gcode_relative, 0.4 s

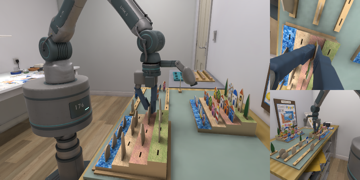R 597 -65 75, 0 0 -100, 96 27 0, 2. Base. Camera 822 -616 335, -45 85 -29, 89 46 -3

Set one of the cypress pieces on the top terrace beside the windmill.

G91 G1 X0.5 Y-0.2 Z1.8 A0.0 B0.0 C0.0 S14.8
